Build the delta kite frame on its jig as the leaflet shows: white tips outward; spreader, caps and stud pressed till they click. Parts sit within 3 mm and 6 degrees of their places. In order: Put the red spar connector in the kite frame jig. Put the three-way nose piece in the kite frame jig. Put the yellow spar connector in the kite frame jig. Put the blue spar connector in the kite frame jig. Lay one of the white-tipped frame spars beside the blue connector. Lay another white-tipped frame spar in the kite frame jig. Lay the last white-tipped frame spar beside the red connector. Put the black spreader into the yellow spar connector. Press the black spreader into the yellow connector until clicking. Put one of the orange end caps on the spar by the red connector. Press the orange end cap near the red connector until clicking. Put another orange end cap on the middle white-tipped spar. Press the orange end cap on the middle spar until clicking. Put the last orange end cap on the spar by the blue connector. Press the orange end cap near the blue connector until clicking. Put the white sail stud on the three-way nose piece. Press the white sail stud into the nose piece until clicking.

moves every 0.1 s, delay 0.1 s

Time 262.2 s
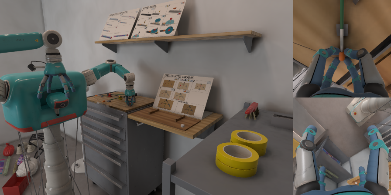C513 R407538438500600500558500581126t500427623i572500623m500572623r428500623e345499403 L467596600500599514571490569016t500514623i516500624m500485623r486500623e422525647

L500499502t500502500i502500500m500498500r498500500
Lt500503500i503500500m500497500r497500500
Lt500505500i505500500m500496500r496500500
Lt500507500i506500500m500494500r493500500
Lt500505500i504500500m500496500r495500500
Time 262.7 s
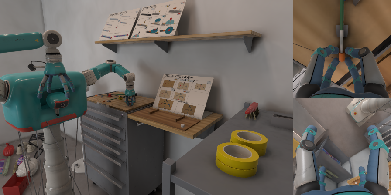C513 R407538438500600500558500581126t500427623i572500623m500572623r428500623e345499403 L467596601500599514571490569025t500519623i520500624m500481623r482500623e422525647

Lt500502500
hold
L499498500r499500500
L499495500
L500490499
L500484498
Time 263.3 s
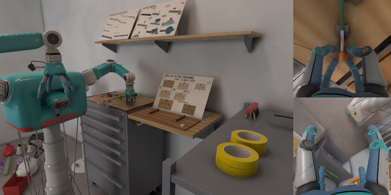C513 R407538438500600500558500581126t500427623i572500623m500572623r428500623e345499403 L467595600500599514571490569031t500523623i523500624m500478623r478500623e421525647

L500479498
L499477499e497503502
L499478500e498505502
L500483501
L500489501
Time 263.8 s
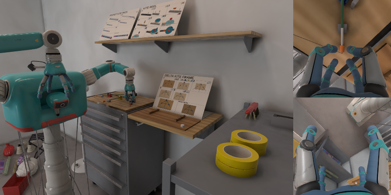C513 R406538438500600500558500581126t500427623i572500623m500572623r428500623e345498402 L467585600500599514571490569031t500523623i523500624m500478623r477500623e420526648

hold
hold
hold
B504500502
B515500508
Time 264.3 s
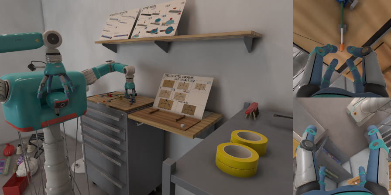C513 R407538438500600500558500581126t500427623i572500623m500572623r428500623e345498402 L467582600500599514571490569031t500523623i523500624m500478623r477500623e420526648

L501499499 B529500516
B541501524
B550501530
L500499500 B557501533
B559502533
